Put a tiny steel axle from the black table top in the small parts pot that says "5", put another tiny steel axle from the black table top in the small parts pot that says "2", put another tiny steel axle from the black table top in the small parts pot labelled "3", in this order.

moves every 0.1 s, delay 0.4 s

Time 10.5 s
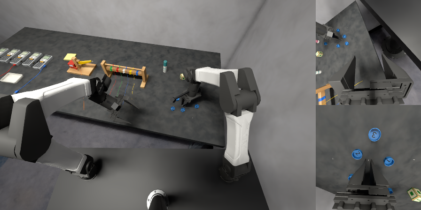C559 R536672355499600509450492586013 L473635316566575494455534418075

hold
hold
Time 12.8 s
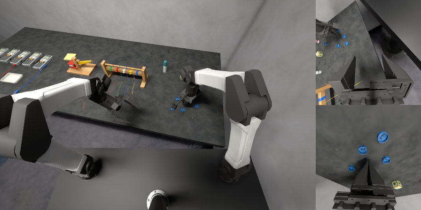C559 R536665352508596527429486569000 L473635316566575494455534418075

R499495495513484491500
R500496495512484491500
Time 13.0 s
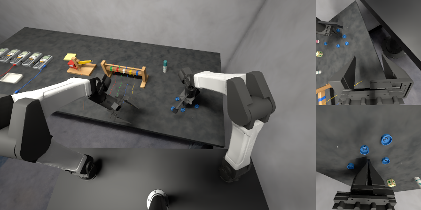C559 R536664352511593535422486560000 L473635316566575494455534418075

R500496495512485491500
R500496495512485492500
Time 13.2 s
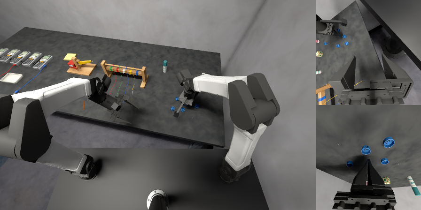C559 R536664350512590542416487552000 L473635316566575494455534418075

R499497495512485492500
R499497497511487493500
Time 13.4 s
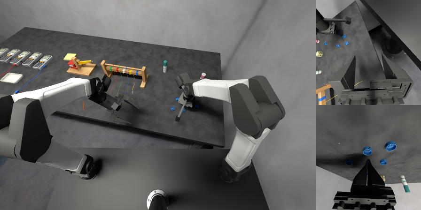C559 R538664348514586549411489544000 L474636316566575493453534418075

R500497499509491495500
R500496501506495497500
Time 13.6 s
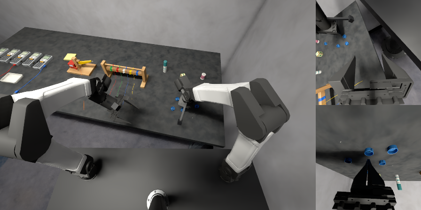C559 R536663348513582556406492533000 L473635316566575494455534418075

R500496501
hold
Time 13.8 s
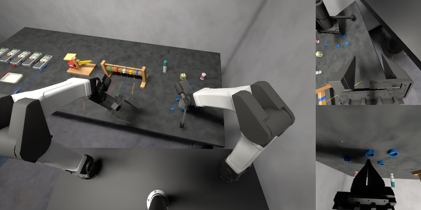C559 R536663347511578561404494526000 L473635316566575494455534418075

hold
R499503497500500500500
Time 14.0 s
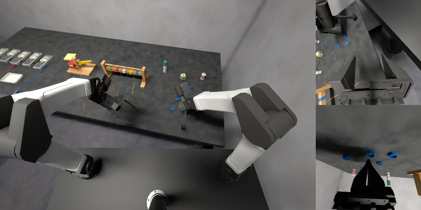C559 R538665346511574566402496520000 L474636316566575493453534418075

R498508494499500499500
R497509495
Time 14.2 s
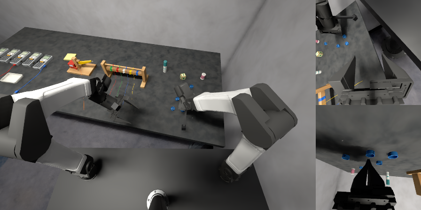C559 R538664346511574567402497519000 L474636316566575493453534418075

R498509496
R501511497
R502513497499501499500
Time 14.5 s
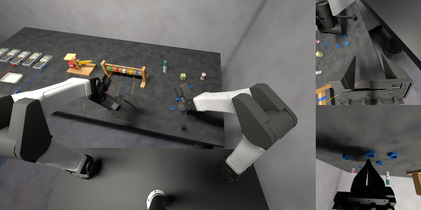C559 R535664347510574567402497518000 L473635316566575494455534418075

R502511497
R502509498500501499510
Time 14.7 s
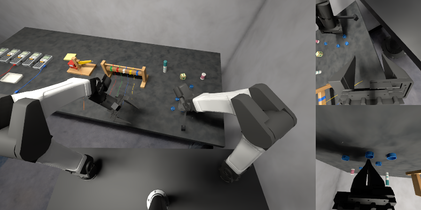C559 R534665346509574567402497518000 L473635316566575494455534418075

R502506498500501499507
hold
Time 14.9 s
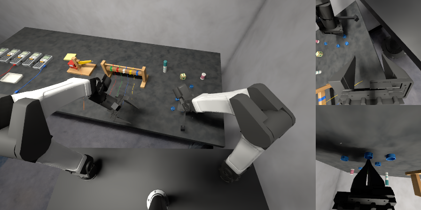C559 R536666345510574567402497519000 L474636316566575493453534418075

hold
hold
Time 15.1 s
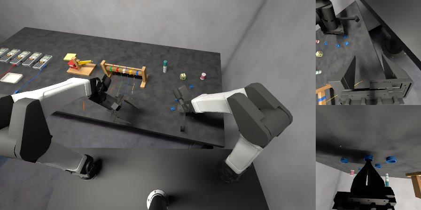C559 R536668344511574566402497519000 L474636316566575493453534418075

hold
hold
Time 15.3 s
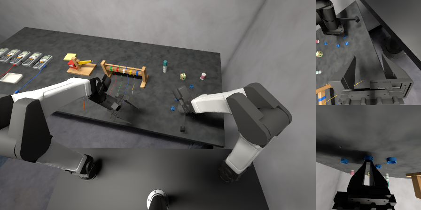C559 R534668346510574567402497518006 L473635316566575494455534418075

R499492501501500500500
R498480504502501501500
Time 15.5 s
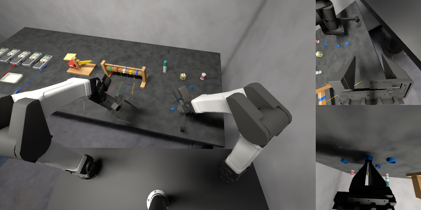C559 R534667346510574567402497518005 L473635316566575494455534418075

R498472506501503503500
R498469509501506505507
R500475510499509507500
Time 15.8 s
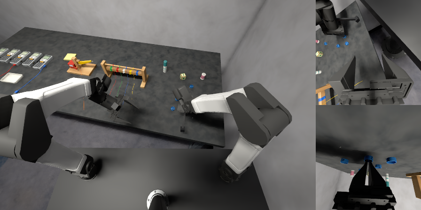C559 R534667346510574567402497518005 L473635316566575494455534418075

R504484511496513508500
R508489515495516509500
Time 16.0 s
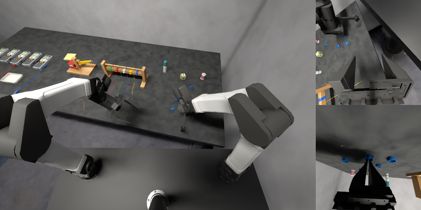C559 R535665346511574566402497519005 L473635316566575494455534418075

R509492521495517509500
R510497523494518509500
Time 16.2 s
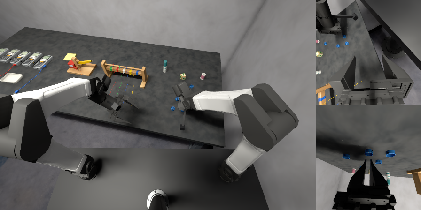C559 R537662345512575565403495524012 L474636316566575493453534418075

R512501522493518510500
R513502522492518510500
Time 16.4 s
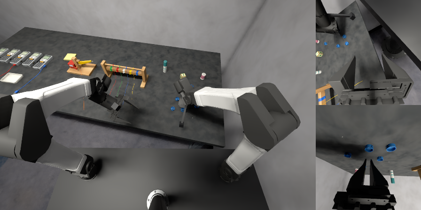C559 R536659348513578562405491531012 L473635316566575494455534418075

R514501523493518510500
R514501524493518510500
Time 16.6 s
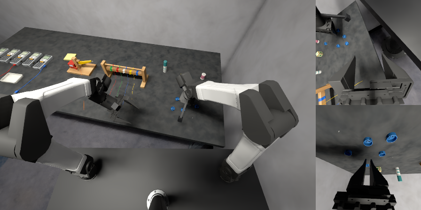C559 R538657353515580559410486541012 L473635316566575494455534418075

R514503523493519510500
R514505523493519510500
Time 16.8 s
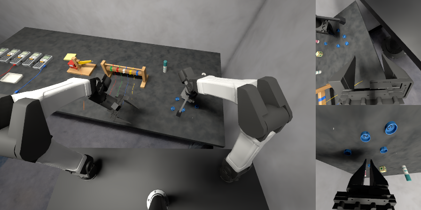C559 R542658355516583553417483553012 L474636316566575493453534418075

R514506522493519510500
R513506521493518510500
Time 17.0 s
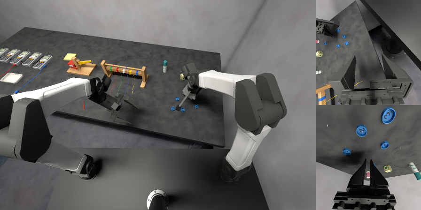C559 R545658360517586548424480562012 L474636316566575493453534418075

R513507521493518510500
R512509521493519510500
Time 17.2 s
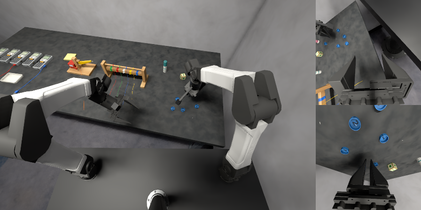C559 R545657366516589543432478570012 L473635316566575494455534418075

R512510521493519510500
R512512520493519511500
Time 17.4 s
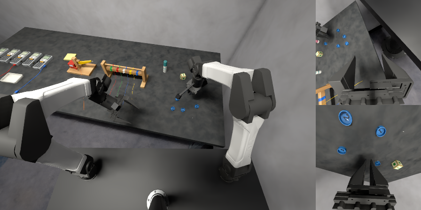C559 R548658370515591538443476578012 L473635316566575494455534418075

R511512519493518511500
R510515517493518511500
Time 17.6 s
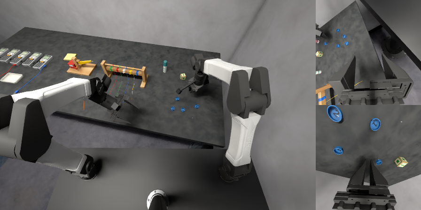C559 R552659372514593533454476586012 L474636316566575493453534418075

R508516515493518510500
R506517510493515508500
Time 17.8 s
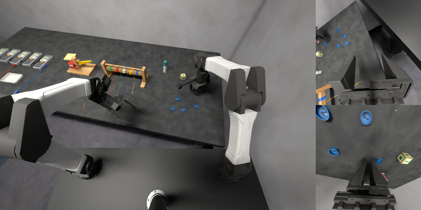C559 R554661376511595529466477591012 L474636316566575493453534418075

R504514505495511506500
R502510501496507504500
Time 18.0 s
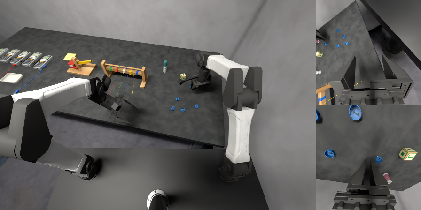C559 R554662381507597525477478595012 L473635316566575494455534418075

hold
hold
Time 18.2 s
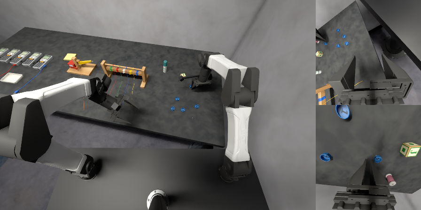C559 R555664384504598521489480597012 L473635316566575494455534418075

R501508503500501501500
R502512507
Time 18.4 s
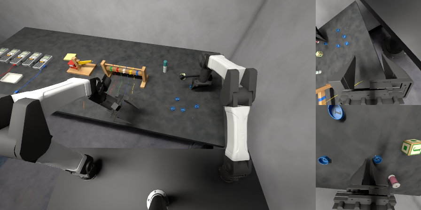C559 R556666385502598518495482598012 L473635316566575494455534418075

R502513508501500501500
R501512507
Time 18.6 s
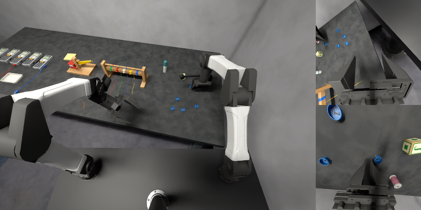C559 R556666385501598517497483598012 L473635316566575494455534418075

R500508506
R500507506
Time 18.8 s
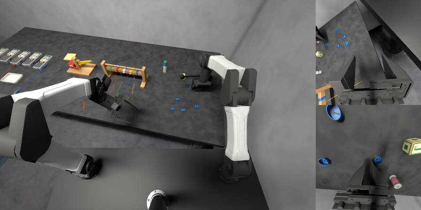C559 R556667385501598518497482598012 L473635316566575494455534418075

R501506505
hold
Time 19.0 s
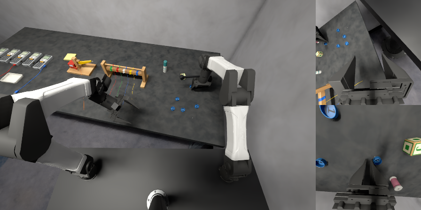C559 R556669386501598518497482598012 L473635316566575494455534418075

R501505503
R500504505
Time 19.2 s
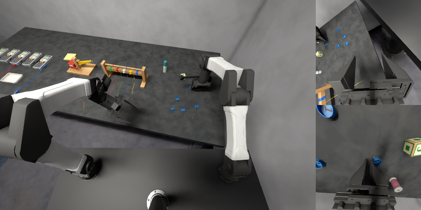C559 R556670387501598518497482598012 L473635316566575494455534418075

R500504506
R501504506
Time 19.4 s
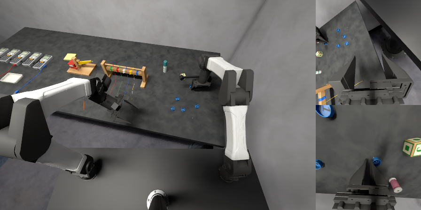C559 R559671386502598518498482598012 L474636316566575493453534418075

R501504505
R501503505
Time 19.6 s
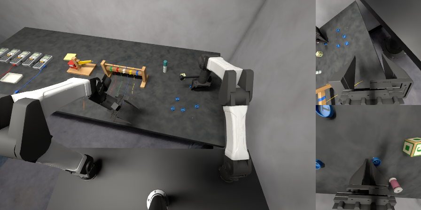C559 R559671386502598519498482598012 L474636316566575493453534418075

R501503504499499500500
R501504504
